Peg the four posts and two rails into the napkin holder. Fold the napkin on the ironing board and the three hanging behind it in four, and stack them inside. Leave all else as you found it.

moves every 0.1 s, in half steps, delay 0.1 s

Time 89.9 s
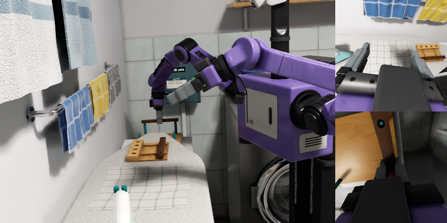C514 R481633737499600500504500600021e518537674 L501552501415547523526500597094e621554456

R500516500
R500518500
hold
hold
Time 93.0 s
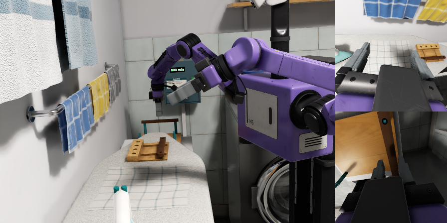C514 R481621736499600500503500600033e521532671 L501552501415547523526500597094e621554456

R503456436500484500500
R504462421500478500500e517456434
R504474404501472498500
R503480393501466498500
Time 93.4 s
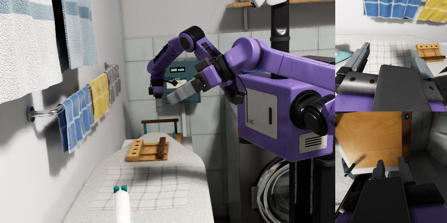C514 R482614724499600500493500600033e524524661 L502552501415547523526500597094e621554456

R503482389498464499500
R505482389498464499500
R505482389498464499500
R505482389498464499500e540474427
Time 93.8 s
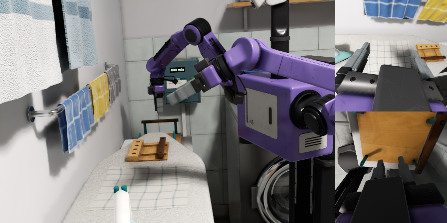C514 R482610704499600500471499596033e530516647 L501552501415547523526500597094e621554456

R505482389498464499500e533484416
R505482389498464499500e533488416
R503482389498464499500
R503482389498464499500
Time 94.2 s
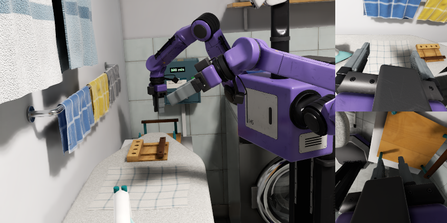C514 R483606685499600500451499587033e537512632 L501552501415547523526500597094e621554456

R505482389498464499500
R505486387498464499500e554496447
R505492383498462499500e555496458
R503496380498462499500e553496463
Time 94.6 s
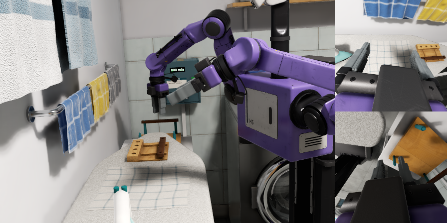C514 R484603667499600500435499576033e546511622 L501552501415547523526500597094e621554456

R502496378498462499500
R503496387498464499500
R503498418498474499500
hold
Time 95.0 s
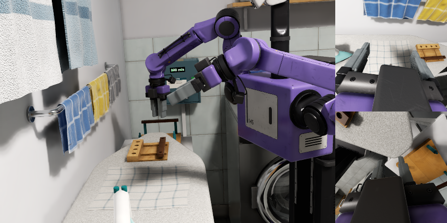C514 R485601645499600500419499558033e555510615 L501552501415547523526500597094e621554456

hold
R498502499
hold
hold
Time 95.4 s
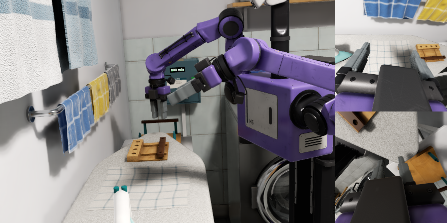C514 R485601638500600500414500551033e557510614 L501552501415547523526500597094e621554456

R492514470500492500500
R484526442500486500500e493500508
R481534421501480498500e486496521
R480532417500478500500e484494528
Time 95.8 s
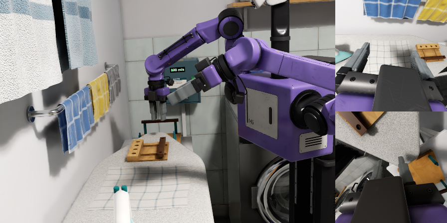C514 R484603633500600500412500548033e556511614 L502552501415547523526500597094e621554456

R488526418500476500500e487494519
R500520420500474500500e494494517
R507514418500474500500e499494516
R509512419499472502500e496496518
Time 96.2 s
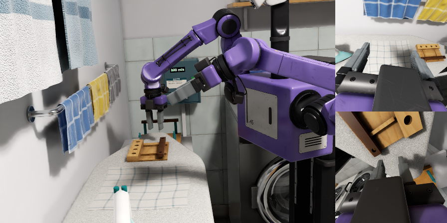C514 R482608618501600500406500534033e553510617 L501552501415547523526500597094e621554456

R507512418497472501500e493500508
R509514420498474499500e490502505
R512514428498476499500e487502506
R515514438500480500500e490500505
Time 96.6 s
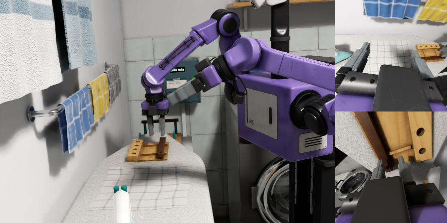C514 R483610603500600500401500517033e552510619 L502552501415547523526500597094e621554456

R517514445500482500500e490500505
R517516451500484500500e487502506
R512512466e491500507
Re495500507
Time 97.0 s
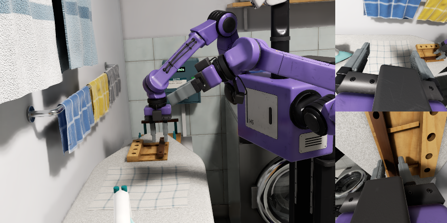C514 R486612592500600501400500505033e550510620 L502552501415547523526500597094e621554456

R501502496498498499500
R500502500
hold
R500504500
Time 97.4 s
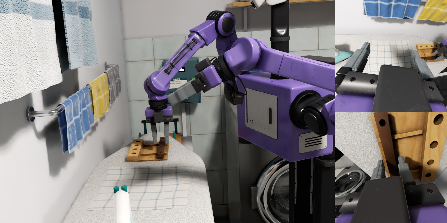C514 R487612590500600500400500503033e549510621 L501552501415547523526500597094e621554456

R500514500
R500524500
R499528502
R499524502
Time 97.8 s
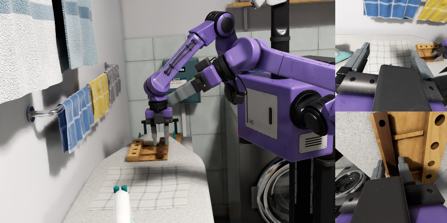C514 R487614590500600500400500503033e548511620 L502552501415547523526500597094e621554456

R499522502
R500520500
R500514500
hold
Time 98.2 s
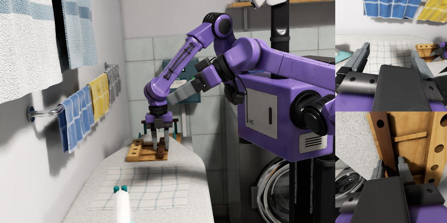C514 R487618590501600500400501503033e545512619 L501552501415547523526500597094e621554456

hold
R502502501500500500467
hold
R500502500
